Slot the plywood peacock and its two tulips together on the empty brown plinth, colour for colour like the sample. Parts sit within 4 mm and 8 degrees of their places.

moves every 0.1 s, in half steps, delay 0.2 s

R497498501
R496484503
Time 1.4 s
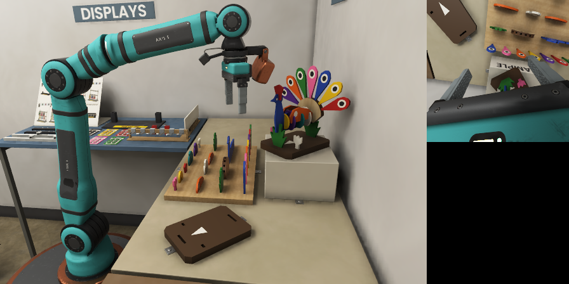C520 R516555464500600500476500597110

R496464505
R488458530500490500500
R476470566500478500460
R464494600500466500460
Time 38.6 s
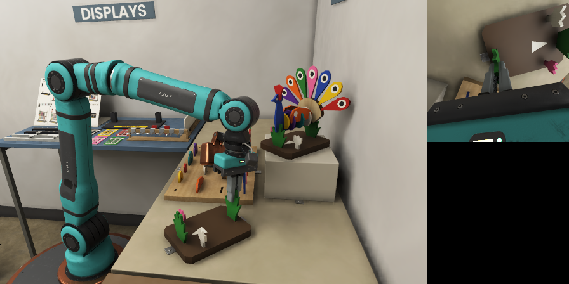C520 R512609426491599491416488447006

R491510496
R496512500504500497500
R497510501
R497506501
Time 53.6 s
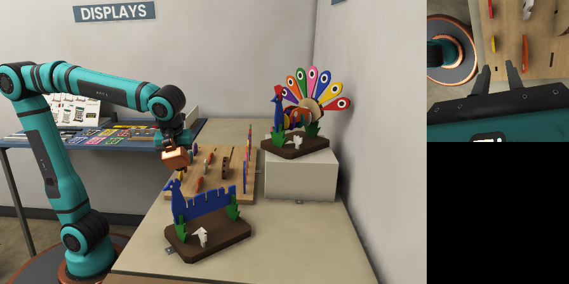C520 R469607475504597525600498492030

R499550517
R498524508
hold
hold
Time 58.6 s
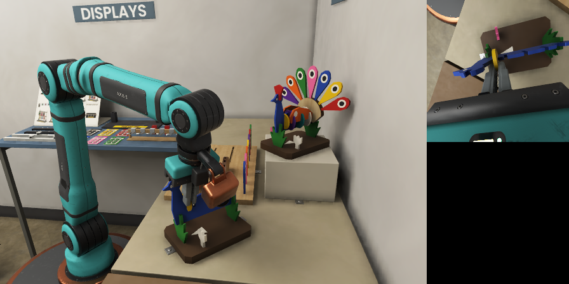C520 R484596404486597521584500554005

R497520501
hold
R499504502
hold
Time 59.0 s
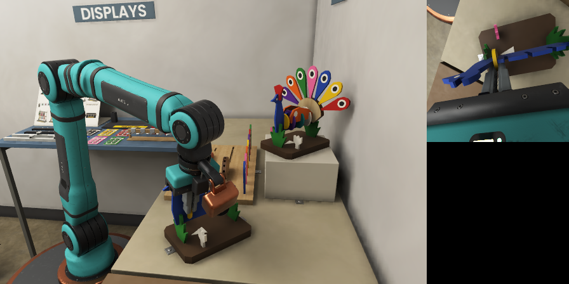C520 R484601404486597521584500554005

hold
R497500501500500500517
hold
hold
hold
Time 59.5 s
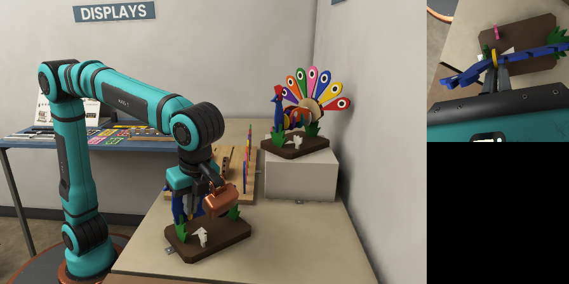C520 R484602404486597522584500554019

R501484498
R503464495
R508432488
R509400485499498497500
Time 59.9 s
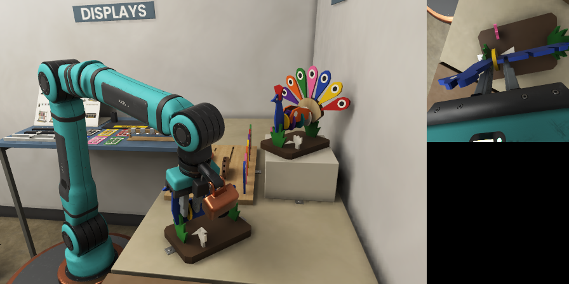C520 R485601404486597522584500554022

R512376488499494497500
R514366498499490497500
R512364517499482497508
R511366538498472495500
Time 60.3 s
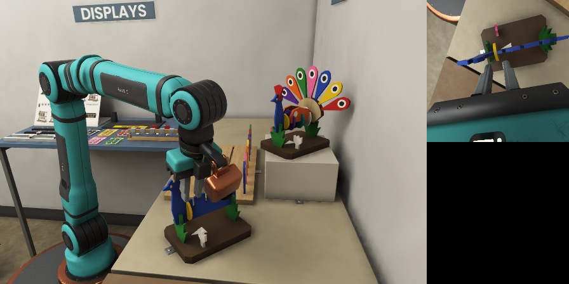C520 R487585401486597521583500555022

R505376560497464492500
R500392580496458489500
R497412591496454489500
R496430598496452489500
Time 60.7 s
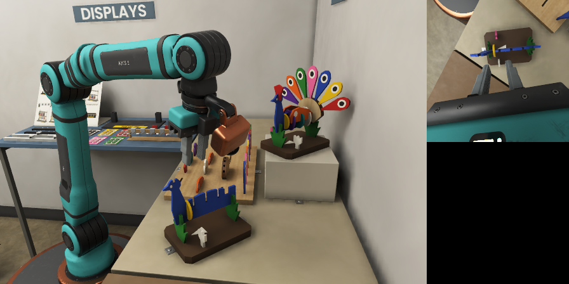C520 R489564407487598517573498568030

R494444601495452491500
R493456605495454491500
R492462607498454490500
R491468608498454490500
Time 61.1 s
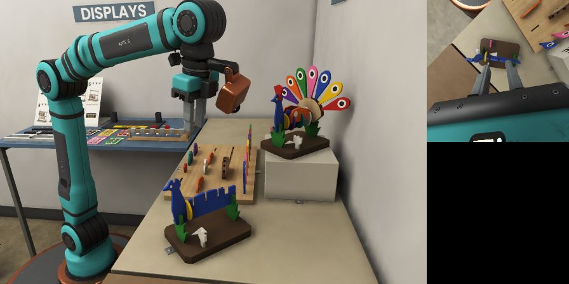C520 R488552425488599510549497587030

R492474607498452490500
R491480608497452492500
R491486608497452492500
R491494608497452492500
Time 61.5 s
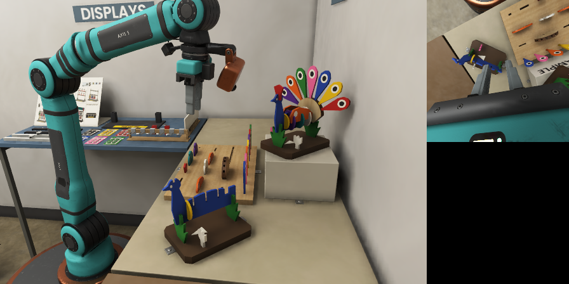C520 R487548441491599506527497596030

R491500608496452494500
R491508608496452494500
R491516608497452496500
R491522608497452496500
